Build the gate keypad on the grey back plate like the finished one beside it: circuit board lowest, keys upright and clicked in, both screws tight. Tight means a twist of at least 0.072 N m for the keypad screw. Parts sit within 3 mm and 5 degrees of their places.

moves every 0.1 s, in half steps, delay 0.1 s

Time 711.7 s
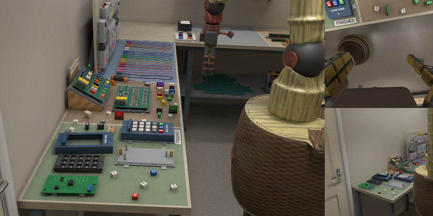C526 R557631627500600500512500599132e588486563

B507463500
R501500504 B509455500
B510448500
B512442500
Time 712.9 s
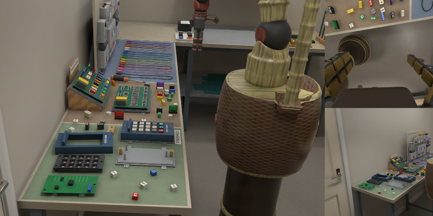C526 R551632696500600499512501599132e583486629

B510450500
B508458500
B507466500
B505474500
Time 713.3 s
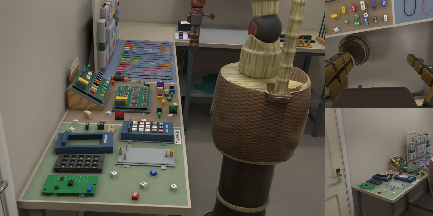C526 R549632716500600499512501599132e581486650

B503484501
hold
R502496496
hold
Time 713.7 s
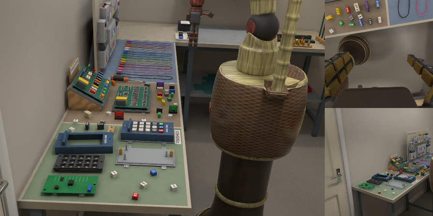C526 R548632721500600499512501599132e580486657

hold
hold
hold
hold
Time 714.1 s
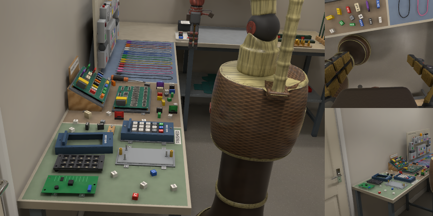C526 R548632721500600499512501599132e580486657

hold
R500496493500500500460
R491498477500504500460
R478502456500508500460
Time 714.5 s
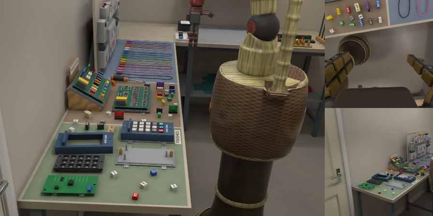C526 R548632720500600499512501599132e580486657

R465508427500512500500
R452510406500516500500
R445512389500520500460
R441512384500520503460
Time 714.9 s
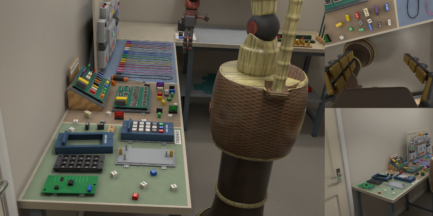C526 R540634706501600500521500598115e577484651

R441514380500520503460
R441514380498520501460
R439512381498522501460
R439512381497522502460
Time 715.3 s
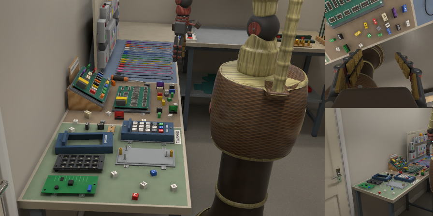C526 R528637682501600500535499594078e572483641

R438514380497522502460
R438514380497520502467
R438514380498520501500
R438514380498522501500
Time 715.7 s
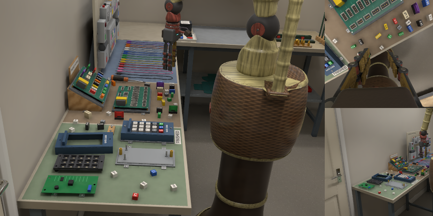C526 R516641659501600500549499587042e566483632

R440514378497522502500
R441514380497522502500
R439512381497522502500
R438512382497522502500
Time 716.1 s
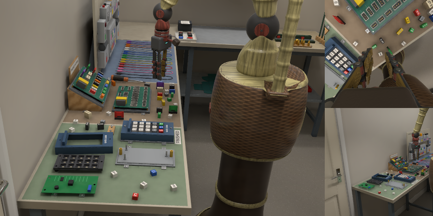C526 R504644635501600501561499579031e558485622

R438514382497520502500
R439514381497520502500
R439514381497522502500
R439512381498522501500
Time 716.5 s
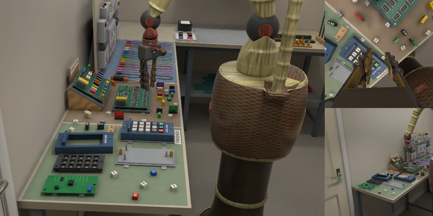C526 R492647612501600500572499569031e549489611

R438514382498522501500
R438514382497522502500
R439514384497522502500
R439512384497520502500
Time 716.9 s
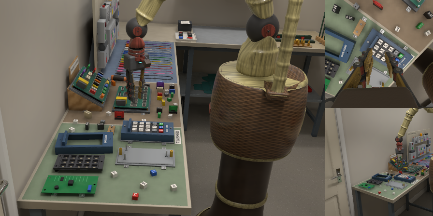C526 R480650588501600501582499557031e541495599

R439512384497520502500
R439512384497522502500
R437512385498522501500
R437514385498522501500
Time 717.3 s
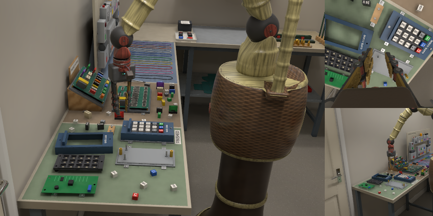C526 R468653564501600500589499545031e533502586

R439514384498522501500
R439512384497522502500
R439512384497522502500
R440512386498522501500
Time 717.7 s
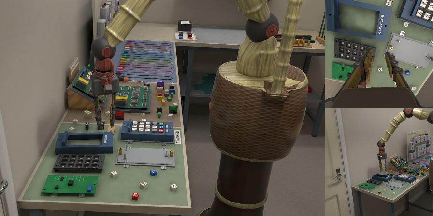C526 R456657541501600501595499531031e526513573

R440512386498522501500
R439512384498520504500
R438512387498520504500
R442514389498520501500
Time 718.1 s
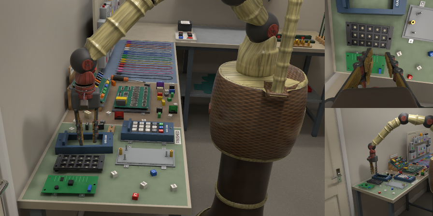C526 R444660517501600501599499517031e520528561

R449518401498520501500
R458526417497516502500
R473540448497510502500
R486550478497506502500
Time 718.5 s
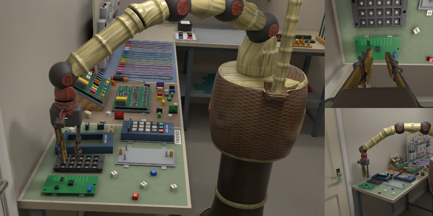C526 R434665497501600501600499505031e515548550

R498548497
R501532502
R504516502
hold
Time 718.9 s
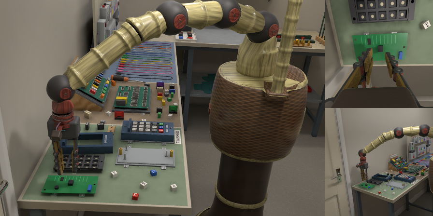C526 R432674496501600500600499503031e513559548

hold
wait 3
R504494505
R506492505
R506490505
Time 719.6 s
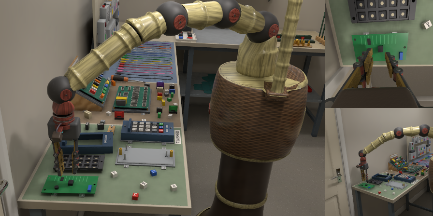C526 R432675496500600500600500503031e513559548

hold
hold
hold
hold
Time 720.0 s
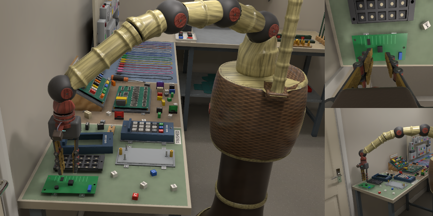C526 R433674496500600499600500503032e513558548

R505514504
R508532504
R511548505
R508546501501500502500
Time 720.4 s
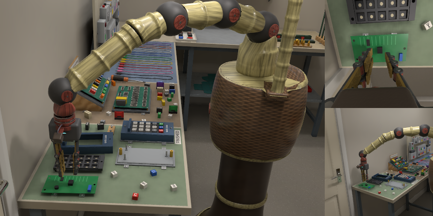C526 R433677496501600500600499503031e513560548

R507538503
R507526503
R505510504
hold
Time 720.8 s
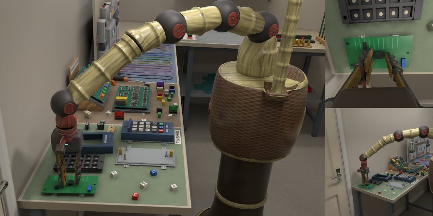C526 R434686496500600500600500503031e512566547

R502494503
R502496503500500500475
hold
R504496502
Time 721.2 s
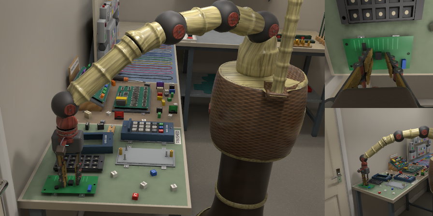C526 R434687497500600500600500503031e512567547

hold
hold
R504494502
hold
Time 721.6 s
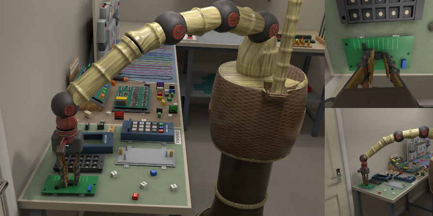C526 R434687496500600500600500503017e512567547

hold
hold
hold
R504472502
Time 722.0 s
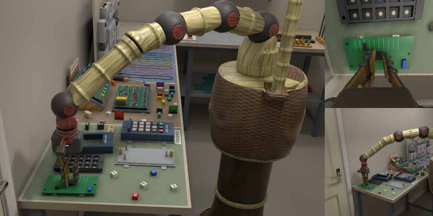C526 R434687496500600500600500503015e512567547

R504448502
R505418504
R514412512
R539428531
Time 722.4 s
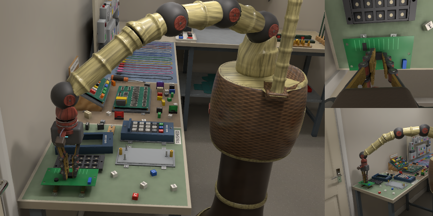C526 R434677497500600500600500503015e513560548

R569456554
R594482573499502498500
R600490578
R603496581500502497500
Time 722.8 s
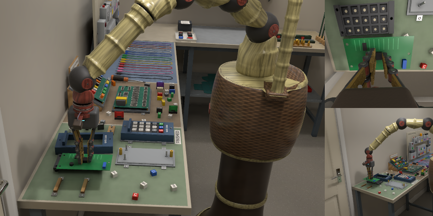C526 R448669507499600499600501502015e519538553

R602498580
R602496580502502499500
R602496580502502499500
R602496580
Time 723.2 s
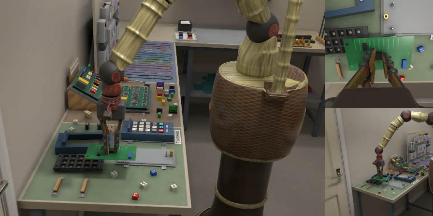C526 R468669523499600499600501501015e527522560

R599496576500502497500
R590496571
R580498563
R563506550502502499500
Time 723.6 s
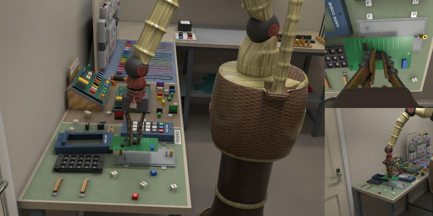C526 R486669538500600499600500500015e535512567

R550516538
R531522522
R514524509
R504516502
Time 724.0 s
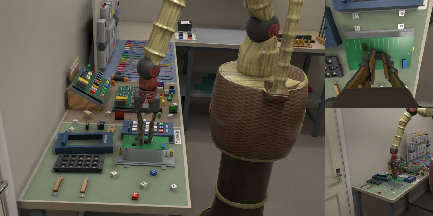C526 R495673545500600500600500499015e537510569

hold
hold
hold
R505502504
